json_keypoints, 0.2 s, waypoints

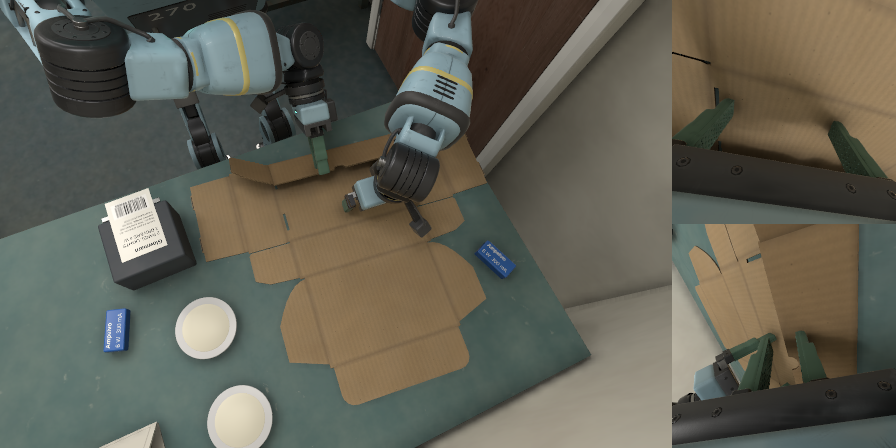R 494 97 52, 69 -7 -72, -71 9 -69, 28. L 583 174 17, -24 2 -97, -7 -100 0, 110. Base. Camera 820 -53 738, -28 18 -94, 41 91 5
{"right": {"points": [410.9, 105.4, 138.5, 510.9, 94.8, 68.8, 476.7, 98.9, 35.6]}, "left": {"points": [612.1, 172.3, 133.1, 578.7, 109.7, 16.6, 587.6, 239.0, 16.7]}, "base": [0.0, 0.0, 0.000]}

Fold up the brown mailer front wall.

{"right": {"points": [420.6, 104.4, 121.0, 520.9, 93.9, 51.2, 484.5, 98.2, 16.5]}, "left": {"points": [613.6, 171.0, 116.7, 576.7, 109.1, 0.8, 588.1, 238.6, 0.9]}, "base": [0.2, 0.1, 0.000]}
